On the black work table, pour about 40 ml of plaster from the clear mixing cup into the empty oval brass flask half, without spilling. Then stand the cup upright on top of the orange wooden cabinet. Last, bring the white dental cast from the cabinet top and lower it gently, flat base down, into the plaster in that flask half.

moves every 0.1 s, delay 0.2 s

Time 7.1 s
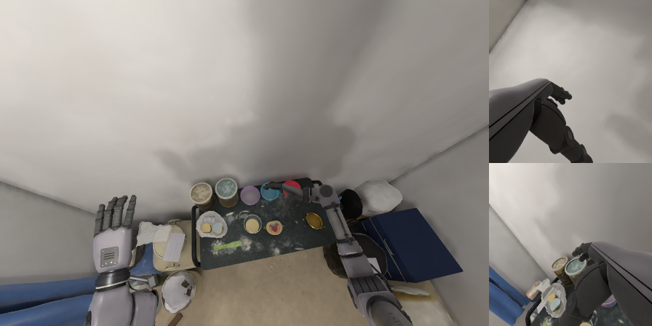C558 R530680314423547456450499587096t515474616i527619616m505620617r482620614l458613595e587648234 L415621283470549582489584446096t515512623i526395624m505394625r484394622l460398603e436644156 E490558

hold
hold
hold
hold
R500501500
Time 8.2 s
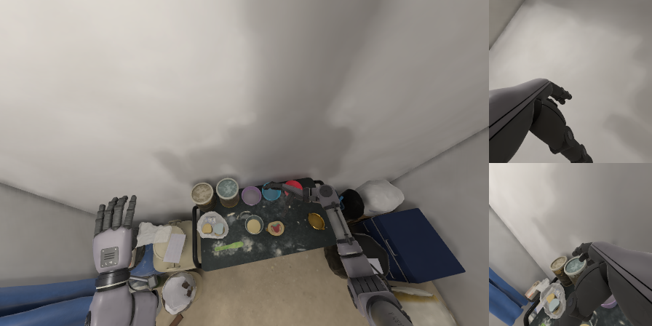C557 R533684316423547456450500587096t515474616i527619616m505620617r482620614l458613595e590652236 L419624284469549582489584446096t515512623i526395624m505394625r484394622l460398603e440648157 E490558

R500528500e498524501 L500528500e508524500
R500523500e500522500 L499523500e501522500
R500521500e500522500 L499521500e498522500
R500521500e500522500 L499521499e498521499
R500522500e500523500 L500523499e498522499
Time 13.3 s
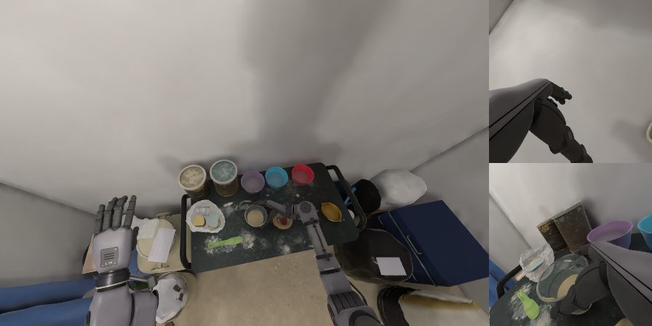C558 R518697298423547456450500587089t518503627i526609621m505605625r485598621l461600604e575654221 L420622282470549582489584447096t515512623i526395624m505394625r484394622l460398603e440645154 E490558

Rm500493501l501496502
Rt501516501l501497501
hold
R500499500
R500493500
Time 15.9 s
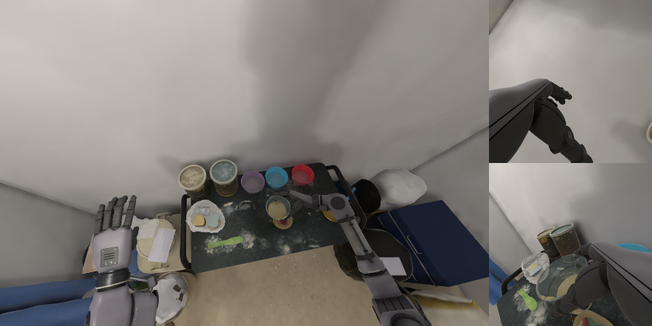C558 R547676302429557459450500587087t520504627i526609621m505603626r485596622l462593607e608641221 L420622282471549582489584447096t515512623i526395624m505394625r484394622l460398603e440644154 E490558

R554500508504500495500
R554500508504500495500
R556500508504500494500
R555500508503500494500
R554500508503500495500
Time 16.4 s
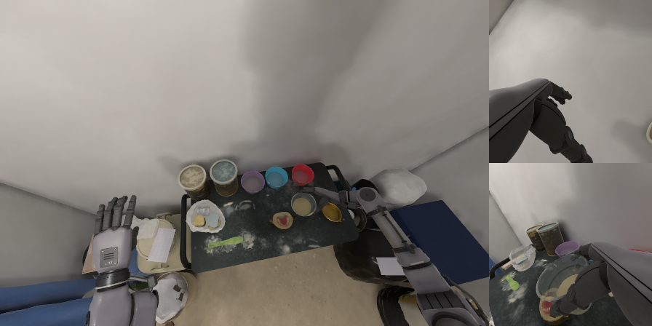C558 R576677306434566463450499587087t520504627i526609621m505603626r485596622l462593607e625626225 L420622282471549582489584447096t515512623i526395624m505394625r484394622l460398603e440644154 E490558

R554500508503500495500
R555500507503500494500
R554499508504500494500
R555500508504499494500
R553502508504499493500
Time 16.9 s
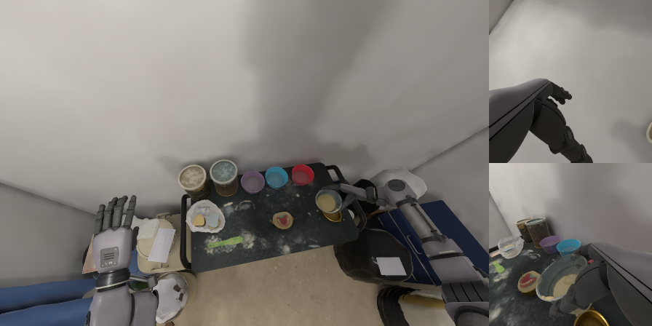C558 R604677310441574468451498587087t520504627i526609621m505603626r485596622l462593607e631616231 L420622282471549582489584447096t515512623i526395624m505394625r484394622l460398603e440644154 E490558

R550505507505500491500
R536510504507500488500
R521515501509500485500
R507516499509500484500
R500513499508500486500
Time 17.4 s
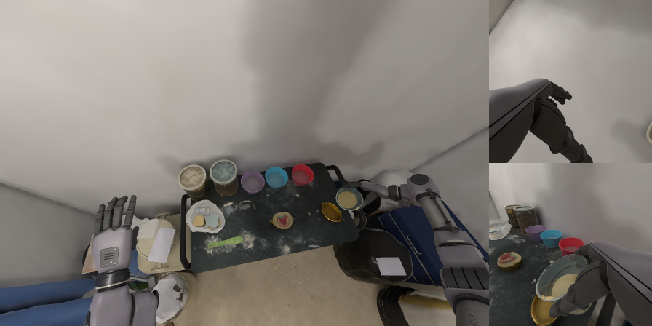C558 R626682313455586476450498586087t520504627i526609621m505603626r485596622l462593607e632614235 L420622282471549582489584447096t515512623i526395624m505394625r484394622l460398603e440645154 E490558

R498508499506500489500
R498504499504500493500
hold
R499500501501500499500
R500499501
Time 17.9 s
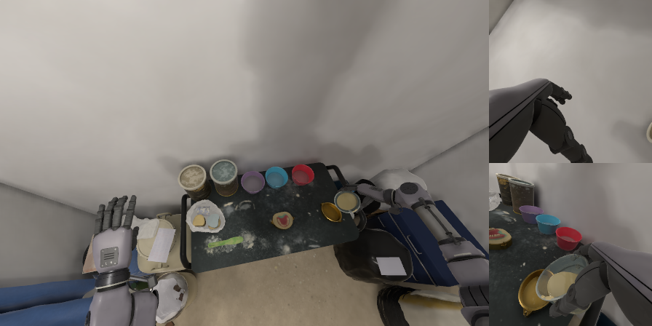C558 R627686312471594484449499586087t520504627i526609621m505603626r485596622l462593607e635612228 L420622282470549582489584447096t515512623i526395624m505394625r484394622l460398603e440645154 E490558

hold
hold
hold
hold
hold
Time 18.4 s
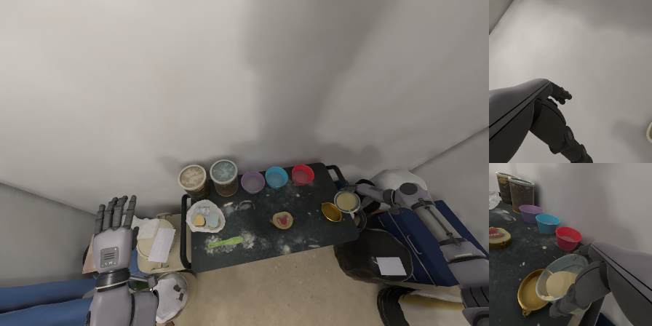C558 R626686312471594485449498586087t520504627i526609621m505603626r485596622l462593607e635611228 L420622282470549582489584447096t515512623i526395624m505394625r484394622l460398603e440645154 E490558

hold
hold
hold
R501499499502500496500
R502498497504500492500
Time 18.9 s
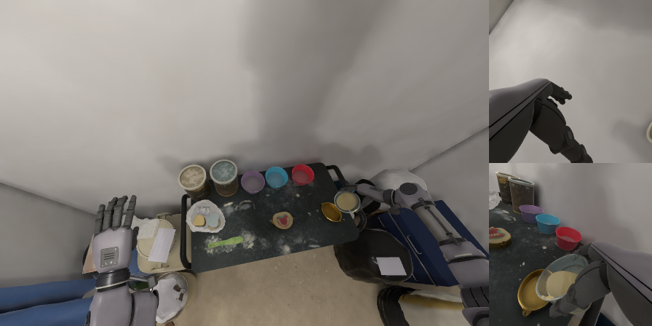C558 R626686312471594485449498586087t520504627i526609621m505603626r485596622l462593607e635611228 L420622282470549582489584447096t515512623i526395624m505394625r484394622l460398603e440645154 E490558

R500499496505500490500
R498500497506500490500
R496501499506500491500
R497501499505500493500
R497500499503500495500
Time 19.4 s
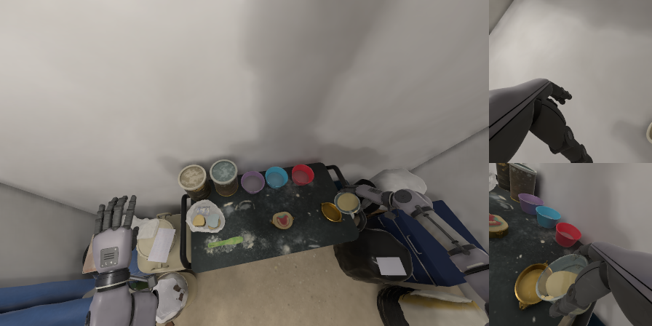C558 R627687311486599493449499586087t520504627i526609621m505603626r485596622l462593607e639605222 L420622282470549582489584447096t515512623i526395624m505394625r484394622l460398603e440644154 E490558

R498500499502500497500
R498500500502500497500
R499500500502500497500
R499499499502500497500
R499498499502500498500
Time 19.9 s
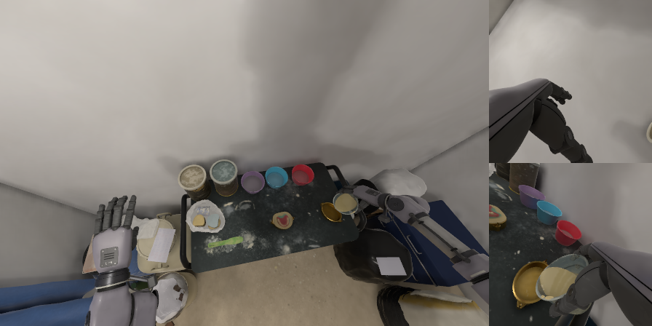C558 R626687311493600497449499586087t520504627i526609621m505603626r485595622l462593607e640603220 L420622282470549582489584447096t515512623i526395624m505394625r484394622l460398603e440645154 E490558

R500498499501500497500
R499498500501500497500
R499498500502500498500
R499498499502500498500
R499498499501500497500
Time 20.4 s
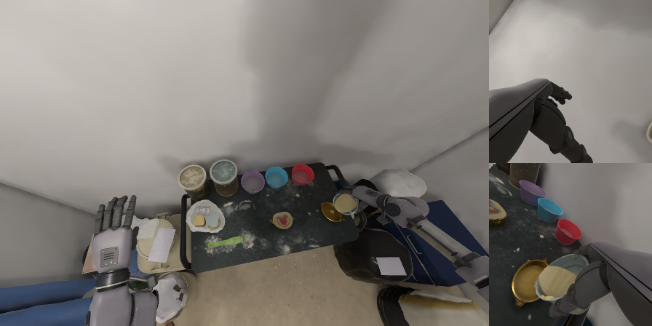C558 R625687311498600500449499586087t520504627i526609621m505603626r485595622l462593607e642600219 L420622282470549582489584447096t515512623i526395624m505394625r484394622l460398603e440645154 E490558

R498498499501500497500
R499498500502500497500
R499498500
R499499500501500499500
hold
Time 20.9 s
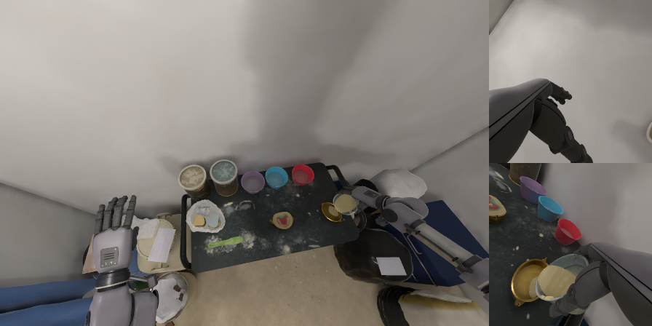C558 R625686310503600502449499586087t520504627i526609621m505603626r485595622l462593607e642598218 L420622282470549582489584447096t515512623i526395624m505394625r484394622l460398603e440645154 E490558

R500499500
hold
hold
hold
hold
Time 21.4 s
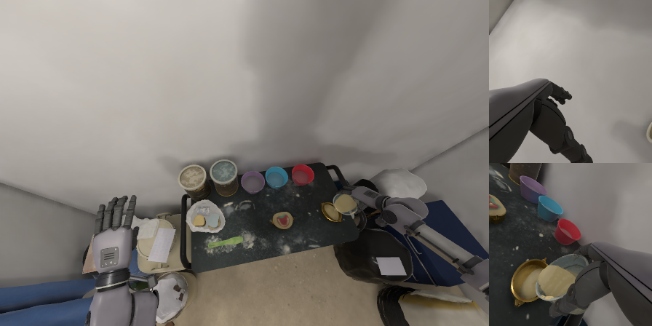C558 R625686310503600503449499586087t520504627i526609621m505603626r485595622l462593607e643598218 L420622282470549582489584447096t515512623i526395624m505394625r484394622l460398603e440645154 E490558

hold
hold
hold
hold
hold
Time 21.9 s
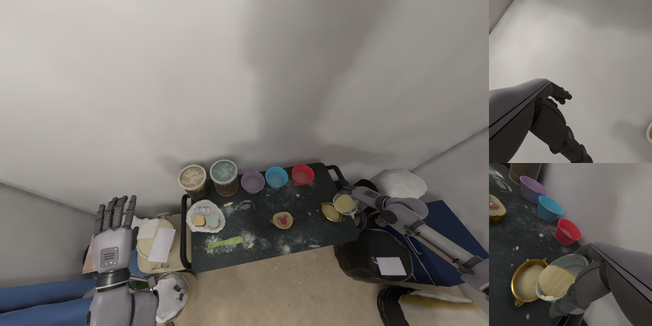C558 R625686310503600503449499586087t520504627i526609621m505603626r485595622l462593607e643598218 L420622282470549582489584447096t515512623i526395624m505394625r484394622l460398603e440645154 E490558

hold
hold
hold
hold
hold
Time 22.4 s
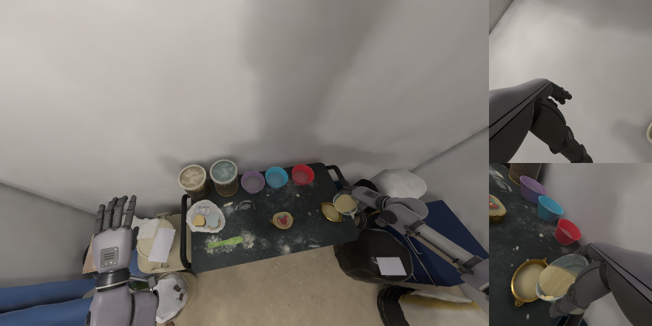C558 R625686310503600503449499586087t520504627i526609621m505603626r485595622l462593607e643598218 L420622282470549582489584447096t515512623i526395624m505394625r484394622l460398603e440645154 E490558

hold
hold
hold
hold
hold
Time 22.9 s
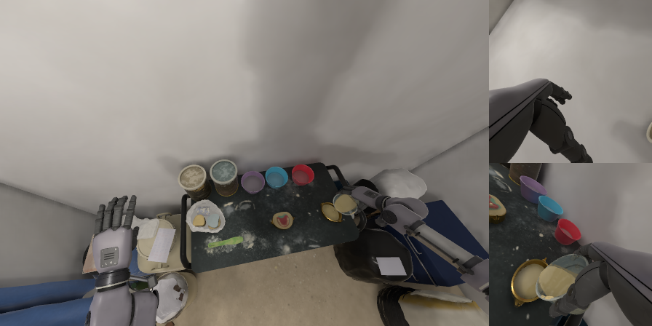C558 R625686310503600503449499586087t520504627i526609621m505603626r485595622l462593607e643598218 L420622282470549582489584447096t515512623i526395624m505394625r484394622l460398603e440645154 E490558

hold
hold
hold
hold
hold
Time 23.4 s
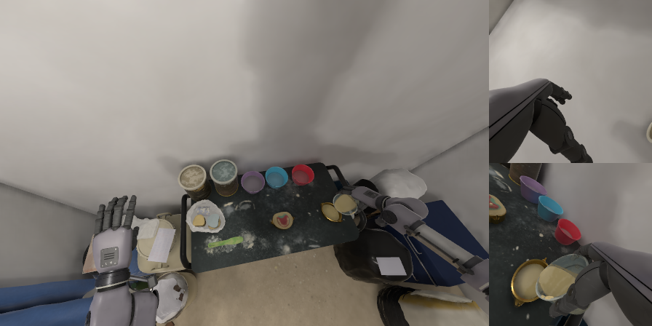C558 R625686310503600503449499586087t520504627i526609621m505603626r485595622l462593607e643598218 L420622282470549582489584447096t515512623i526395624m505394625r484394622l460398603e440645154 E490558

hold
R500499500501499499500
R500499500501499498500
hold
hold
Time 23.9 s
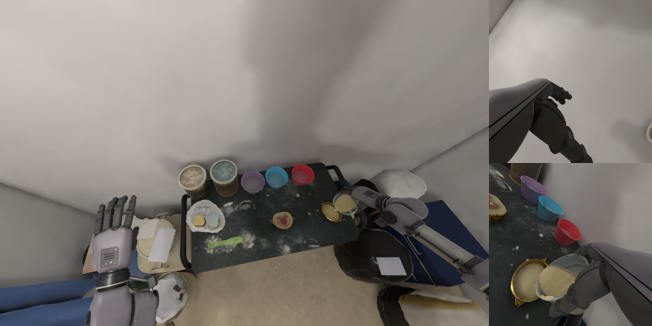C558 R625685310504600503448499586087t520504627i526609621m505603626r485595622l462593607e643598218 L420622282470549582489584447096t515512623i526395624m505394625r484394622l460398603e440645154 E490558

hold
hold
hold
hold
hold
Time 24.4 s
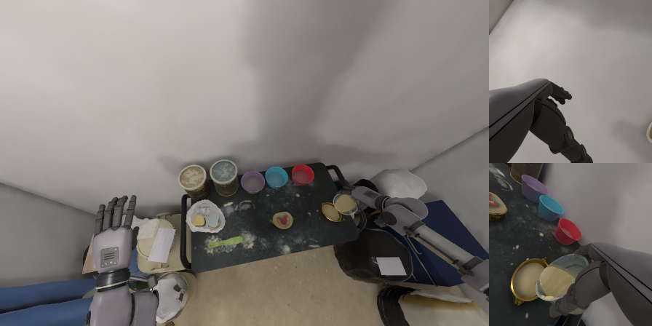C558 R625685310504600503449499586087t520504627i526609621m505603626r485595622l462593607e643598218 L420622282470549582489584447096t515512623i526395624m505394625r484394622l460398603e440645154 E490558

hold
R500499500501501499500
hold
R499499499501501499500
R500499500
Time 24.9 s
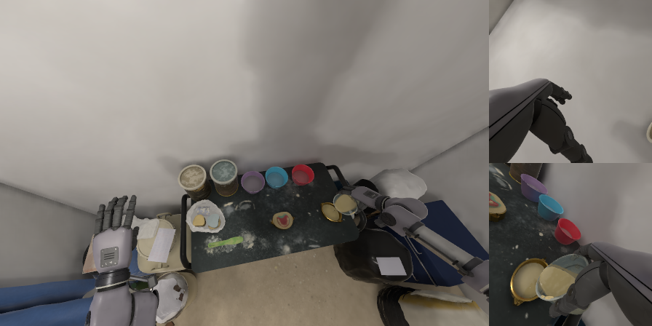C558 R625685310505600504449499586087t520504627i526609621m505603626r485595622l462593607e643597218 L420622282470549582489584447096t515512623i526395624m505394625r484394622l460398603e440645154 E490558

R500499500
hold
hold
hold
hold
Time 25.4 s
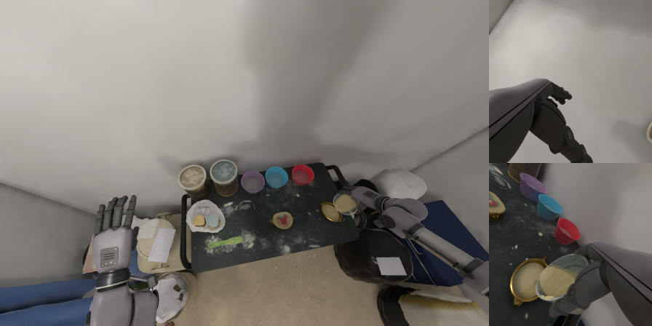C558 R625685310506600505450499586087t520504627i526609621m505603626r485595622l462593607e643597217 L420622282470549582489584447096t515512623i526395624m505394625r484394622l460398603e440645154 E490558

hold
hold
R501500500
R503501501498500502500
R504503502496499505500
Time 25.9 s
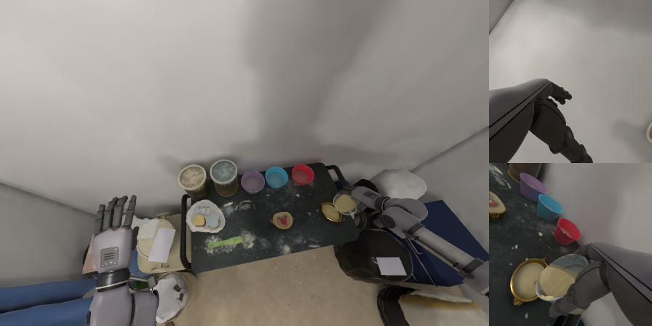C558 R625685310506600505450499586087t520504627i526609621m505603626r485595622l462593607e643597217 L420622282470549582489584447096t515512623i526395624m505394625r484394622l460398603e440645154 E490558

R504504504495499509500
R505504504494500511500
R505501504493500512500
R505498504492500513500
R505496504493500512500
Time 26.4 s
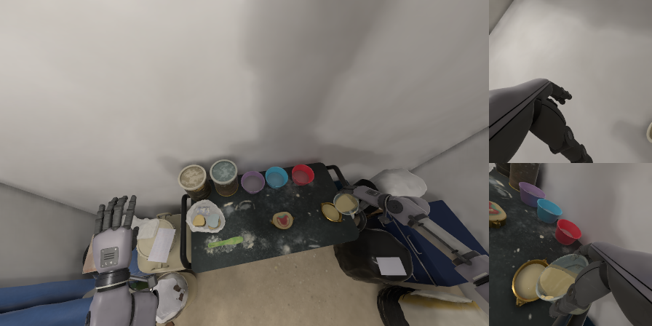C558 R627687311491599495449499586087t520504627i526609621m505603626r485595622l462593607e640604221 L420622282470549582489584447096t515512623i526395624m505394625r484394622l460398603e440645154 E490558

R504497503494500511500
R503498501495500508500
R502499501497500505500
hold
hold
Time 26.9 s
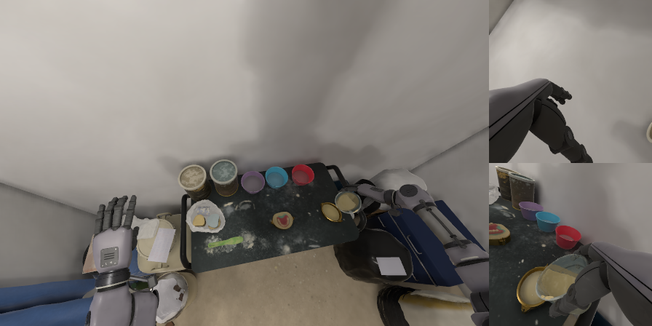C558 R628686312474595486449499586087t520504627i526609621m505603626r485595622l462593607e636609227 L420622282470549582489584447096t515512623i526395624m505394625r484394622l460398603e440645154 E490558

R500499500500500500500
hold
hold
hold
hold
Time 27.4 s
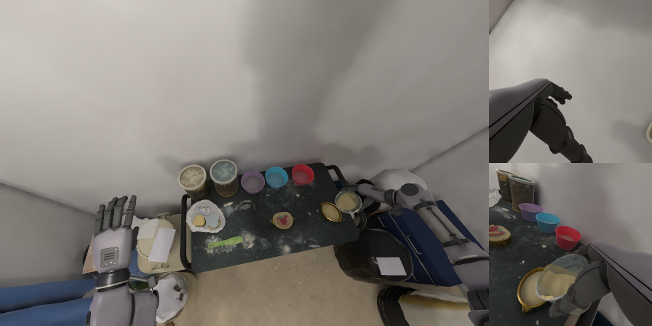C558 R628686312473595486449499586087t520504627i526609621m505603626r485595622l462593607e636610227 L420622282470549582489584447096t515512623i526395624m505394625r484394622l460398603e440645154 E490558

hold
hold
hold
hold
R502498501498500503500
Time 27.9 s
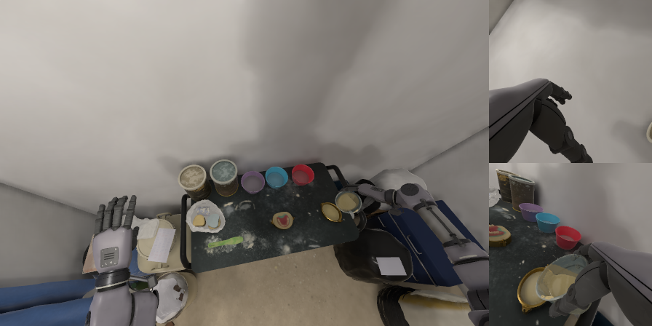C558 R628686312473595486449499586087t520504627i526609621m505603626r485595622l462593607e636610227 L420622282470549582489584447096t515512623i526395624m505394625r484394622l460398603e440645154 E490558

R502495501497500505500
R502491502495500509500
R503488502493500512500
R502486502492501514500
R498485502492501515500
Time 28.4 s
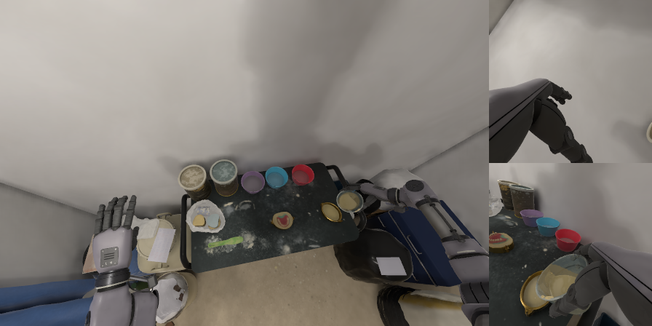C558 R628682312462590479450499586087t520504627i526609621m505603626r485595622l462593607e634612232 L420622282470549582489584447096t515512623i526395624m505394625r484394622l460398603e440645154 E490558

R487484499492503516500
R474484497492505516500
R463486494494507513500
R455488493495508512500
R450488491495509511500
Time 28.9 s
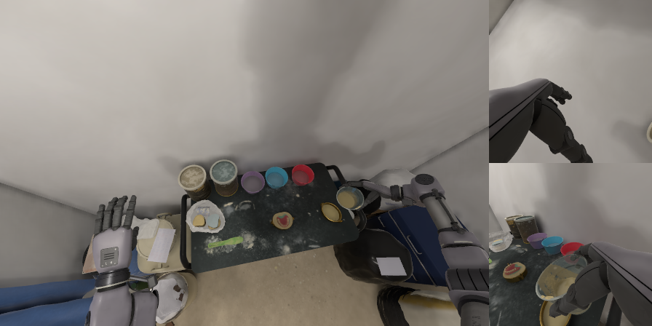C558 R618674311439574472456497590087t520504627i526609621m505603626r485595622l462593607e633612234 L420622282470549582489584447096t515512623i526395624m505394625r484394622l460398603e440645154 E490558

R450488492496509511500
R450488492496509511500
R450489492496509511500
R455490492497509510500
R461491493497508509500
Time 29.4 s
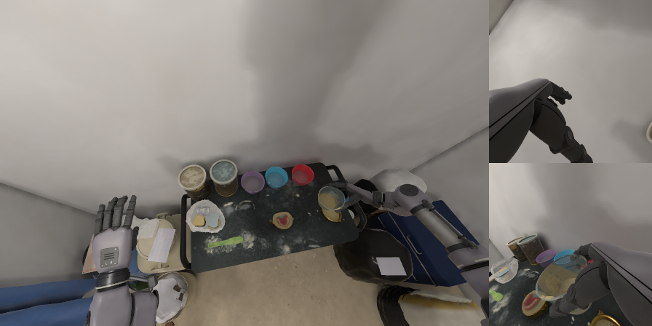C558 R592668308422559478471497596087t520504627i526609621m505603626r485595622l462593607e639605223 L420622282470549582489584447096t515512623i526395624m505394625r484394622l460398603e440645154 E490558

R471493495498506506500
R480496497498504504500
R490497499
R497499500500500501500
hold
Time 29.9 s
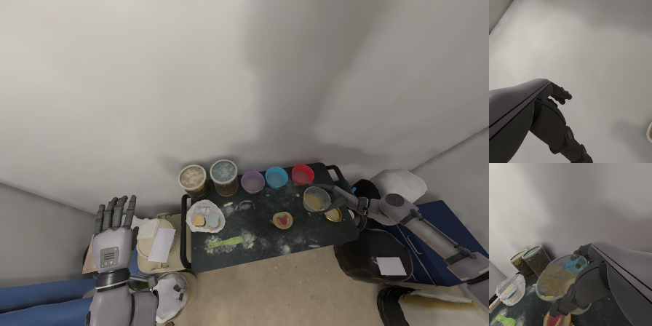C558 R578664305415550484480499598087t520504627i526609621m505603626r485595622l462593607e640604220 L420622282470549582489584447096t515512623i526395624m505394625r484394622l460398603e440645154 E490558

hold
hold
hold
hold
hold
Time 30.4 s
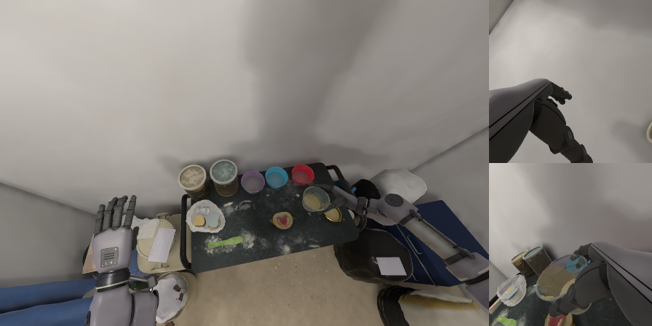C558 R578664306415549483480498598087t520504627i526609621m505603626r485595622l462593607e640605220 L420622282470549582489584447096t515512623i526395624m505394625r484394622l460398603e440645154 E490558

hold
hold
hold
hold
hold
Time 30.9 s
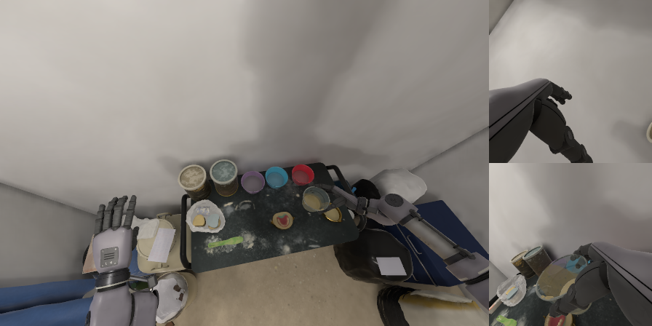C558 R578664306415550483480498598087t520504627i526609621m505603626r485595622l462593607e640605220 L420622282470549582489584447096t515512623i526395624m505394625r484394622l460398603e440645154 E490558

hold
hold
hold
hold
B499501501
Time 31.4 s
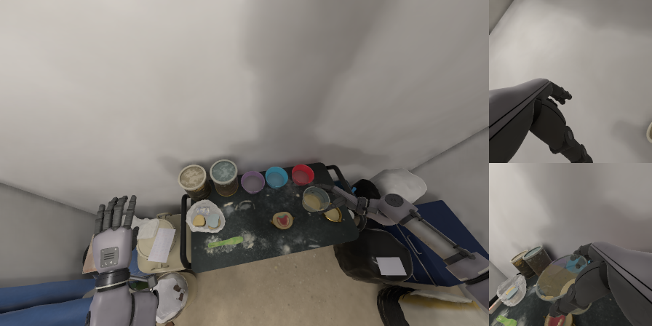C558 R578664306415550483480498598087t520504627i526609621m505603626r485595622l462593607e640605220 L420622282470549582489584447096t515512623i526395624m505394625r484394622l460398603e440645154 E490558

B497503504
B494507509
B491512513
B488516518
B484520523
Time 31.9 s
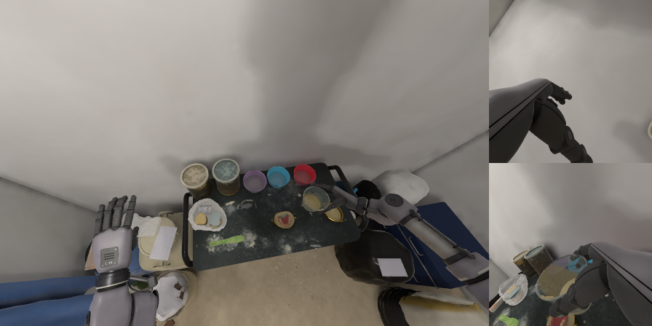C558 R574664305415550481478498597087t520504627i526609621m505603626r485595622l462593607e638604221 L417621278468549582490584446096t515512623i526395624m505394625r484394622l460398603e440644151 E490558

B481523527
B478527531
B476531536
B472534540
B470537543
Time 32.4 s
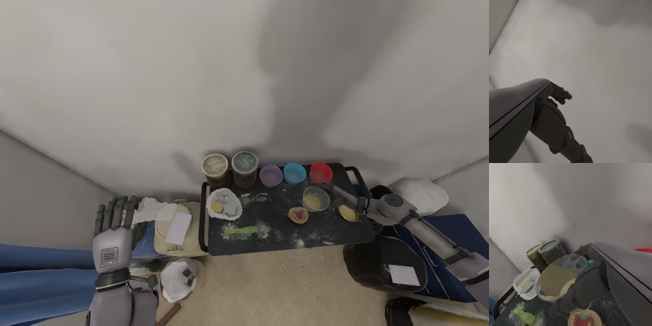C558 R570667304416550480476498597087t520504627i526609621m505603626r485595622l462593607e635607221 L413624274467549581491584446096t515512623i526395624m505394625r484394622l460398603e438647147 E490558

B467540547
B464543552
B462545554
B460548556
B457551560
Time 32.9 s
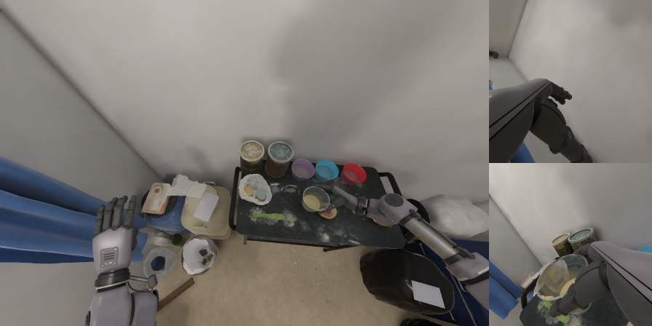C558 R564667298416549479475498597087t520504627i526609621m505603626r485595622l462593607e630607215 L408624268467549581491584446096t515512623i526395624m505394625r484394622l460398603e434647141 E490558

B456552562
B453554565
B451556567
B451557568
B451557569
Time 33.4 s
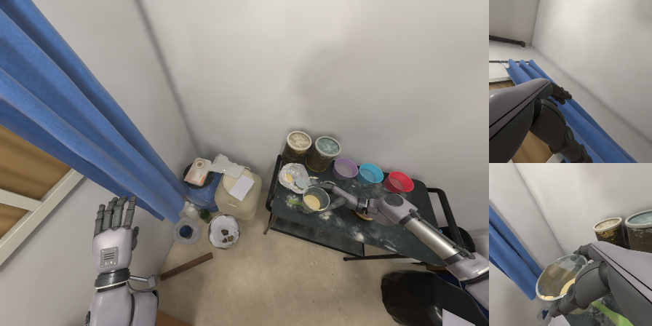C558 R564664305416549478473498596087t520504627i526609621m505603626r485595622l462593607e632604223 L408621271465549580492584446096t515512623i526395624m505394625r484394622l460398603e436644145 E490558

B449559571
B449559571
B448560572
B448559572
B448560572
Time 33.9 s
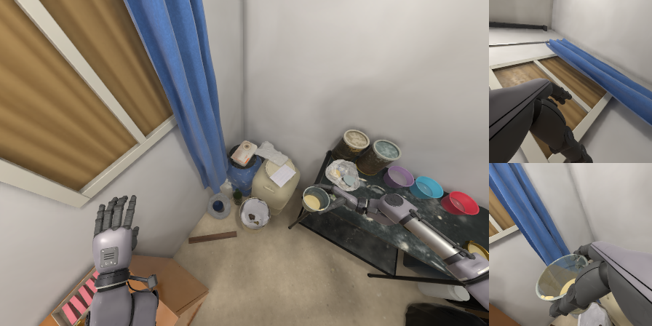C558 R564664303416549479474498597087t520504627i526609621m505603626r485595622l462593607e631604221 L408621271466549581492584446096t515512623i526395624m505394625r484394622l460398603e435644144 E490558

B450558570
B449559571
B450558570
B452556566
B453554565
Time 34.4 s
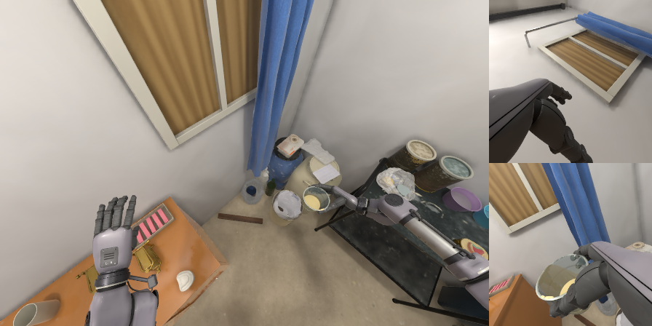C557 R561662303416549479475498597087t520504627i526609621m505603626r485595622l462593607e628603221 L404619271466549581491584446096t515512623i526395624m505394625r484394622l460398603e431642145 E490558

B455553563
B457551561
B458549559
B461546555
B463544553
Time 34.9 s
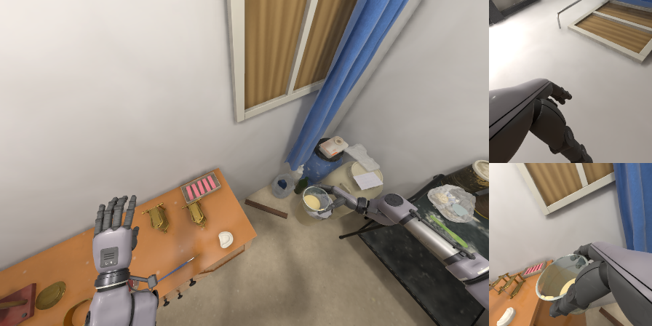C558 R568667305416549479475498597087t520504627i526609621m505603626r485595622l462593607e635607222 L412624273466548581491584446096t515512623i526395624m505394625r484394622l460398603e439647146 E490558

B466541549
B468539546
B471536541
B473533538
B477528533
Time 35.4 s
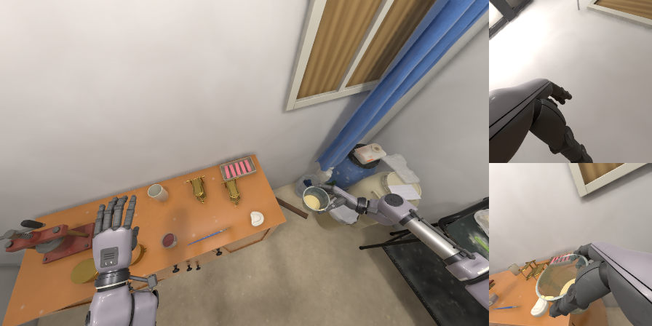C558 R568663305415550480476498597087t520504627i526609621m505603626r485595622l462593607e633603222 L411620276468549581490584446096t515512623i526395624m505394625r484394622l460398603e436643149 E490558

B480525530
B484521524
B487517519
B489513515
B492509511
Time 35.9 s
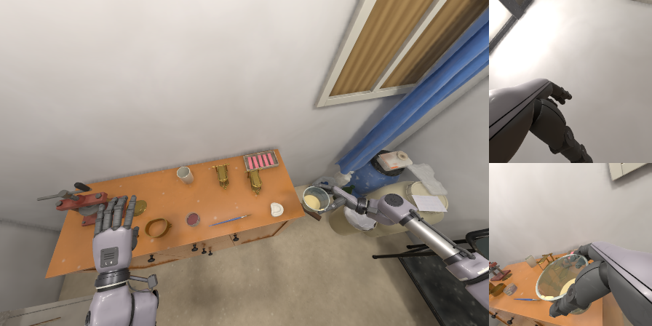C558 R573664305415550481477498597087t520504627i526609621m505603626r485595622l462593607e638604221 L416621277468549582490584446096t515512623i526395624m505394625r484394622l460398603e440644150 E490558

B496505507
hold
hold
hold
hold
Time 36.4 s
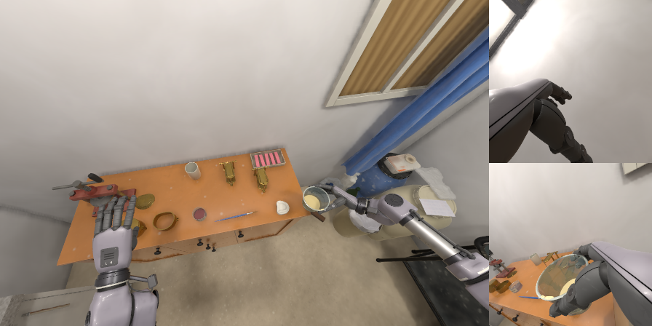C557 R575667309415550483479498598087t520504627i526609621m505603626r485595622l462593607e637607223 L417624284470549582489584446096t515512623i526395624m505394625r484394622l460398603e438647156 E490558

hold
hold
hold
hold
hold
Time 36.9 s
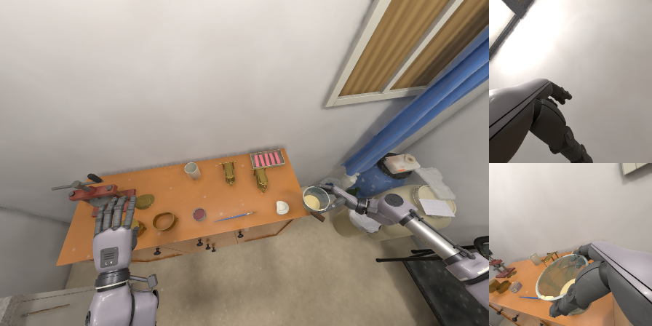C557 R575667308415550483479498598087t520504627i526609621m505603626r485595622l462593607e637607223 L417624283470549582489584446096t515512623i526395624m505394625r484394622l460398603e438647156 E490558

hold
hold
hold
hold
hold
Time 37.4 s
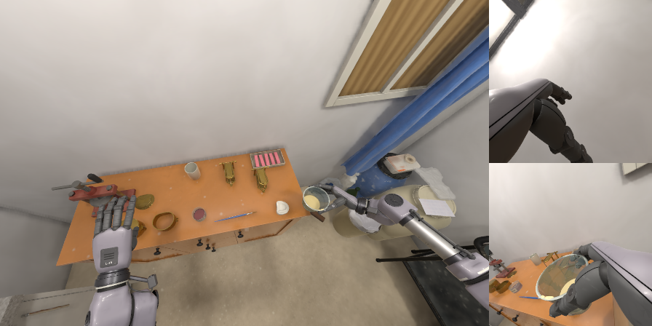C557 R575667308415550483479498598087t520504627i526609621m505603626r485595622l462593607e637607223 L417624283470549582489584446096t515512623i526395624m505394625r484394622l460398603e438647156 E490558

hold
B499505500
B498516501
B496530501
B494543502
